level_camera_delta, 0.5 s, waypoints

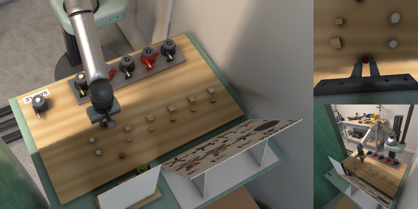R -107 1165 591, 0 100 0, -87 0 -49, 17. Camera 1988, 6 86 50, 100 -7 0

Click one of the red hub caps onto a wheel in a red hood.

R499457512500500500490
